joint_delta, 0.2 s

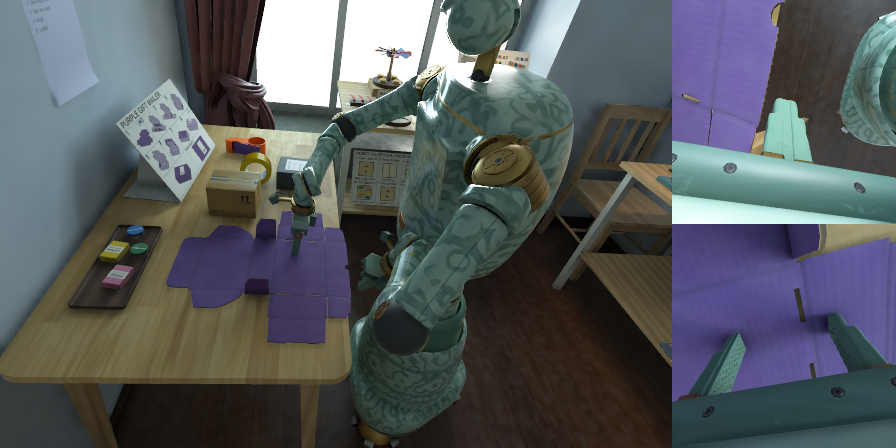R joints 58 25 -85 96 77 -96 102, 431 -88 756, 11 0 -99, 0 -100 0, 83. L joints 55 37 -120 133 23 -91 52, 242 88 761, 41 -27 -87, -91 -1 -42, 0. Torso joints 325. Base. Camera 429 785 1516, -10 -78 -61, -99 5 11

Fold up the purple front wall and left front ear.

R492498500488488516486499 L510494497456486556482500 B500500500
